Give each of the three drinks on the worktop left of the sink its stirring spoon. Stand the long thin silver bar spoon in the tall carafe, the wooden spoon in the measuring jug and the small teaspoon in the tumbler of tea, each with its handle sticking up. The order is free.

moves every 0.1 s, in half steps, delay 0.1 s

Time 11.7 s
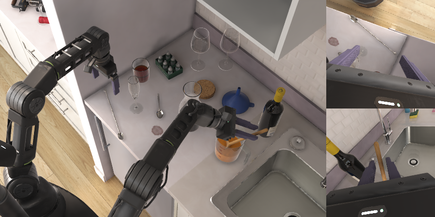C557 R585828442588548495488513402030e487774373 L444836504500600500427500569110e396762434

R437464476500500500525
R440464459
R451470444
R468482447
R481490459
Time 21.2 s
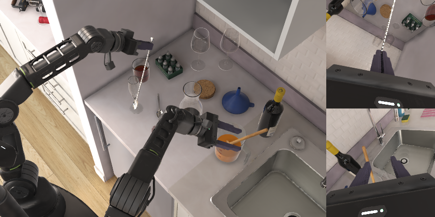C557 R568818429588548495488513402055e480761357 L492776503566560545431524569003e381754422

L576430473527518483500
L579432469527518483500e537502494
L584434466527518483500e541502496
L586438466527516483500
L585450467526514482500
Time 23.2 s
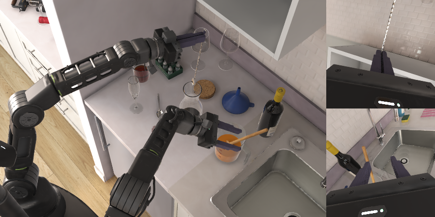C557 R568819429588548495488513402055e480761357 L535749488590516541458501591003e400757422

L499538498
L499562498
L499584498
L499596498
L498602497
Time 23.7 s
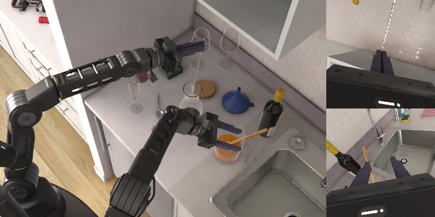C557 R568819429588548495488513402055e480761357 L535763488590516541458501591003e398756422

L498604497
L499604498
L499602498
L499598498
L498584497
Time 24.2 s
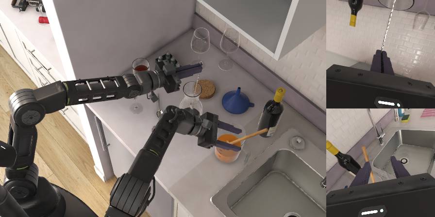C557 R568819429588548495488513402055e480761357 L535792488590516541458501591003e400758424

L499572498
L499554498
L499540498
L498530497
L499520498
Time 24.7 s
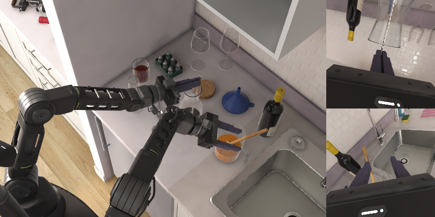C557 R568819429588548495488513402055e480761357 L535811488590516541458501591003e406761427

L499510498
L499502498500500500517
hold
L497498500
hold
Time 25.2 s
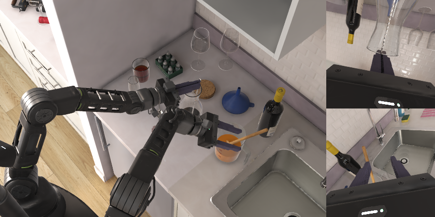C557 R568819429588548495488513402055e480761357 L535814488590516541458501591005e407762428

hold
hold
hold
hold
hold
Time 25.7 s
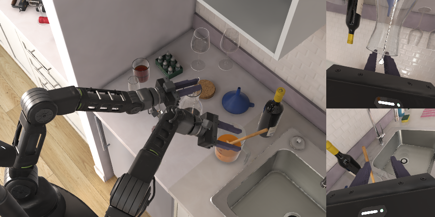C557 R568819429588548495488513402055e480761357 L535814488590516541458501591020e407762428

L480492497
L461484496498500501500
L439478496492498506500
L424480497484496511512
L428490499477494516500
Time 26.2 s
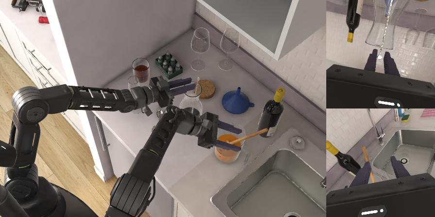C557 R568819429588548495488513402055e480761357 L527812488589519541457503590020e399759427

L441502503473494521500
L456512507470492523500
L466518507469490522500
L473522507471488521500
L475526510473488521500
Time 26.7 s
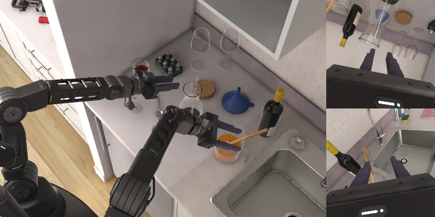C557 R568819429588548495488512402055e480761357 L512813489580545539449517584032e387755424

L482528510473486521500
L485532513473484521500
L489536512475484520500
L489540515475480520500
L491542516475478520500
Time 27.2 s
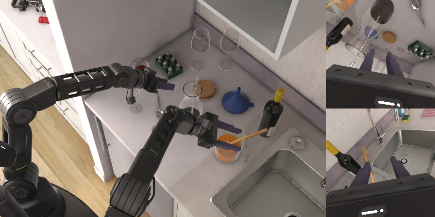C557 R568819429588548495488513402055e480761357 L508822493564569534434526571032e395756424

L494544519477478519500
L495548521478476518500
L495550521481476518500
L494552523484474519500
L494554526485472518500
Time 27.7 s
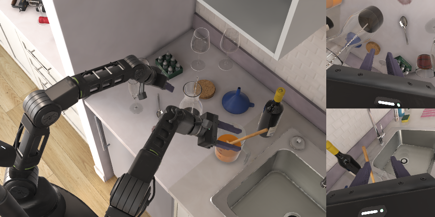C557 R568819429588548495488513402055e480761357 L506835498542586529416525548032e411763427

L493558529487470516500
L492560530490470517500
L487562534491470516500
L482564537491468516500
L474568540494468516500
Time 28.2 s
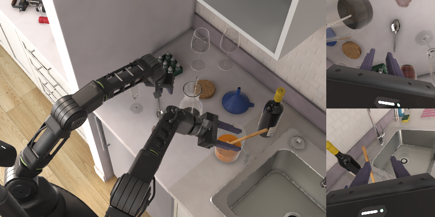C557 R568819429588548495488513402055e480760357 L504852507519595526403514519032e428778432

L469566539498472514500
L470550533500480510500
L473532524501488504500
L484516511501494502500
hold
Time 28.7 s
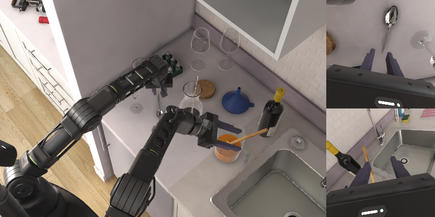C557 R568819429588548495488513402055e480760357 L497868517502597525400503496032e436794440

hold
hold
hold
L498512497500500500492
L498528497
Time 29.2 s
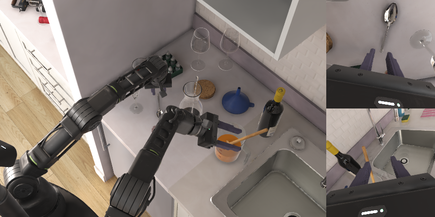C557 R568819429588548495488513402055e480760357 L496868517501597526400503495032e436794440

L498536497
L496536498
L497530500
L499520498
L498510497
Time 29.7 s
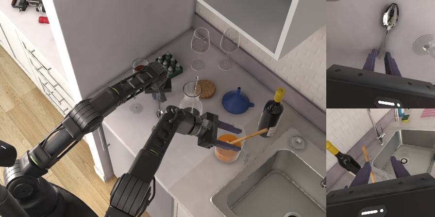C557 R568819429588548495488513402055e480760357 L496877517501597526400503495024e437796440

hold
hold
L498504497500500500476
hold
hold
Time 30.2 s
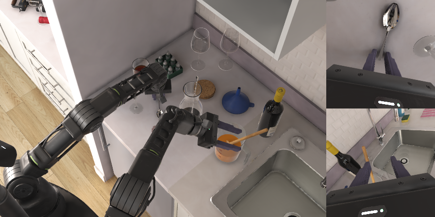C557 R568819429588548495488513402055e480760357 L496878517501597526400503495024e437796440

hold
hold
hold
hold
hold
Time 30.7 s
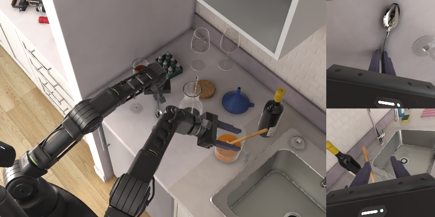C557 R568818429588548495488513402055e480761357 L495878517501597526400502495007e437796440

hold
hold
L512488504502502499500
L524470510505506497500
L531446520513514494500
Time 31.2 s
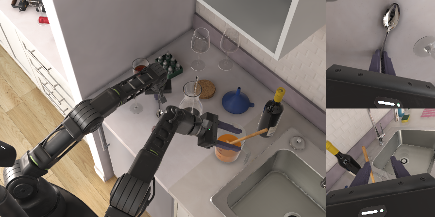C557 R568819429588548495488513402055e480761357 L497878518501596526400503495007e437797440

L532428529518520490500
L526420533521522488500
L515418536524522488500
L502420535525522490500
L495420535526522489500
